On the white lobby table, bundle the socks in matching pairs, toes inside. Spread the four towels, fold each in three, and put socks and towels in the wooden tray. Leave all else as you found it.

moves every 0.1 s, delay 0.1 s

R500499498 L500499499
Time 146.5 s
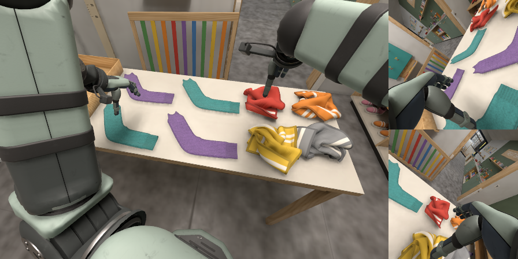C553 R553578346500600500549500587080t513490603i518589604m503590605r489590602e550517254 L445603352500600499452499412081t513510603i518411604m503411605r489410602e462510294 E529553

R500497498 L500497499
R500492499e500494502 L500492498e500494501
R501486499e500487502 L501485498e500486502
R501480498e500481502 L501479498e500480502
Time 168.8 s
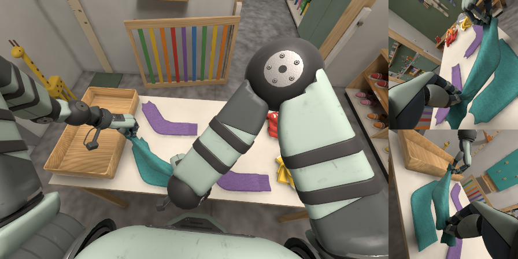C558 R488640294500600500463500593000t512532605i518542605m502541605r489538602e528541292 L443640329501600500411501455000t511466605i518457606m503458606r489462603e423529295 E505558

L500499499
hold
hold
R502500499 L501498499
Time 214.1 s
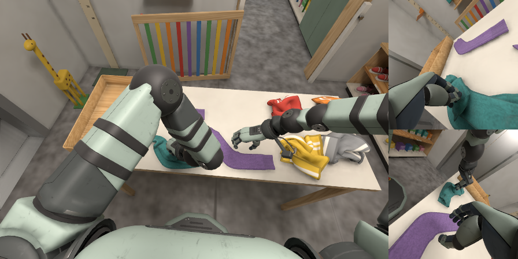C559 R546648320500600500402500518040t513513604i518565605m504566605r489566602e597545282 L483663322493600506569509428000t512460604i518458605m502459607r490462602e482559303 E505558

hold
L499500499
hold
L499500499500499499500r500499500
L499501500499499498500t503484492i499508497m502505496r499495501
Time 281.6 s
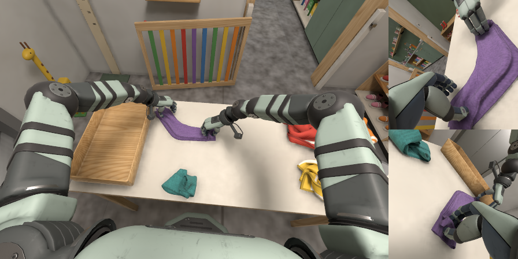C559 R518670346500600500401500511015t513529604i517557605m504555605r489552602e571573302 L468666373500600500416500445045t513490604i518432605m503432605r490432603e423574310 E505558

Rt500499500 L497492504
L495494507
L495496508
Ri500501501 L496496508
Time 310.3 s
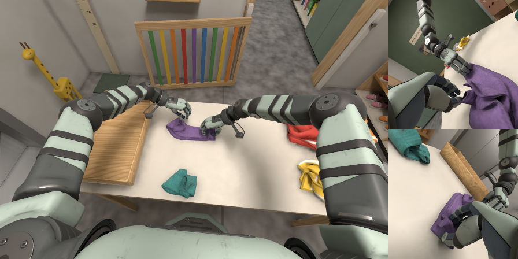C559 R518669346496600500401496510030t513518604i517561605m504561605r489561602e573574301 L488662364534594497406534509004t513469604i518452605m503452605r489452602e430589310 E505558

L490503493
R500500499 L490503493500500499500
L489502494
L490503493
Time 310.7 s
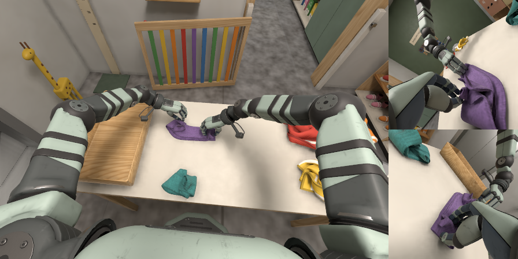C559 R518669347496600500401496510030t513518604i517561605m504561605r489561602e572574301 L483663361534594497407535509005t513469604i518452605m503452605r489452602e426588309 E505558

R500500499 L491503495
R500501499 L493503496
R501501498 L494504497
R501501499 L494504497
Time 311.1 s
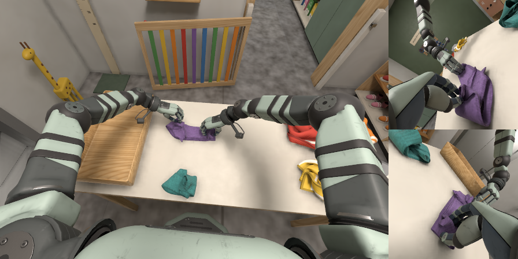C559 R518669346496600500401496510030t513518604i517561605m504561605r489561602e572574301 L479665360535594497407535509005t513469604i518452605m503452605r489452602e423589308 E505558

R501501499 L494504497
R500501499 L494503497
R500501499 L495503496
R500502499 L495503497
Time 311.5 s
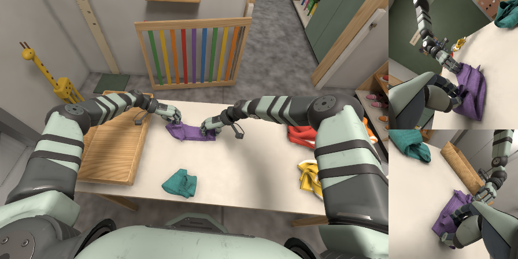C559 R518670347496600500401496510030t513518604i517561605m504561605r489561602e572575301 L477667359535594497407535509005t513469604i518452605m503452605r489452602e422590308 E505558

Ri501500500 L497502497
hold
Rt500500501i501501500 L501500499
Ri500501500
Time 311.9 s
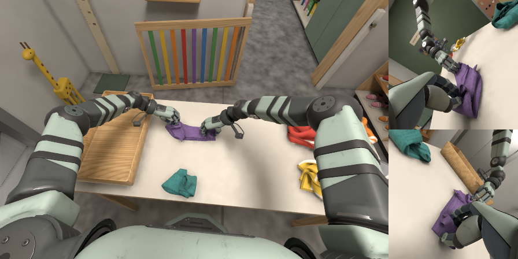C559 R518670347496600500401496510030t513517604i518560605m504561605r489561602e572575302 L476668359535594497407535509005t513469604i518452605m503452605r489452602e422591308 E505558

Rm499500501
L500499499t500501501
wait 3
Rm500501500
hold
Rt499500499 Lt499501500
Rm501501500
L500496499500500502500t499505499i500497500m500497500r500496500
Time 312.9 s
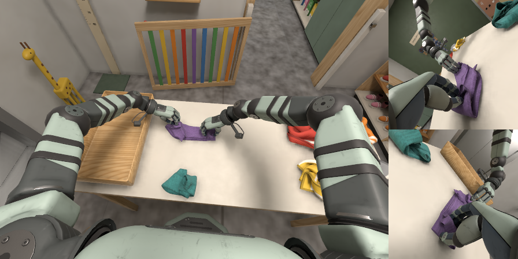C559 R518670347497600500401497510031t513518605i518561605m503561605r489561602e572575302 L476668359535594497407535509005t513469605i518452605m503452605r489452602e422591308 E505558

L499492498500499503500t500509499i500493500m500493500r500493500
R501501498 L498489497501498504500t500513499i500490500m500490500r500490500
Ri500501501 L497489497501498504500t501512500i500489500m500489500r500490500
L497488497500499504500t500511500i500488500m500489500r500489500
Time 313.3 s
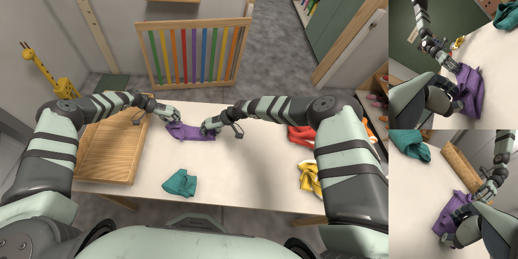C559 R518670347496600500401496510031t512518604i518561605m504561605r489561602e572575302 L475664359530595498405530507026t512481604i518443605m503442605r489442603e419584308 E505558

L498489497500499504500t500508501i500490500m500490500r500491500e495488499
Rt500500501 L501489493500496506500r500493500
Rm499500501 L504489487500492509500
L506489483499490512500
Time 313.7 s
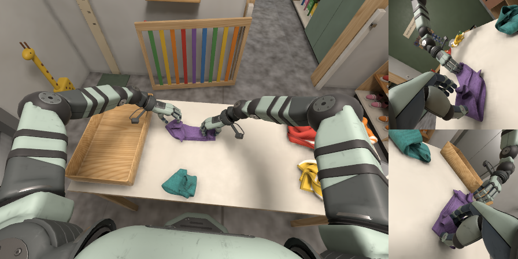C559 R518670347496600500401496510031t512518604i518561606m504561605r489561602e572575301 L475661357523597499403523503043t512488605i518433605m503433605r489433603e417579307 E505558

Ri500501500 L506489482499490512500
L506489482499490512500
Ri500501499 L506490483500490512500
L504493488500493508500
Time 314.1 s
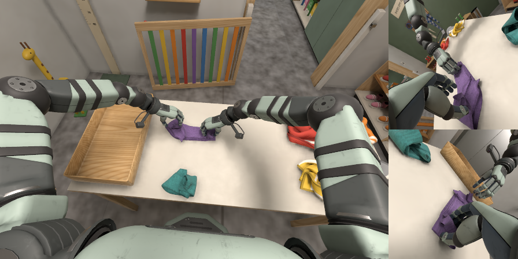C559 R518670347496600500401496510030t512518605i518561606m503561606r489561602e572575302 L477656349503600500401503486044t512489605i518433605m503432605r489432603e413565306 E505558

Rm500501500 L502496494
L501499498500500501500
hold
Rt500499500 L500499500t500497500i500501500m500501500r500501500
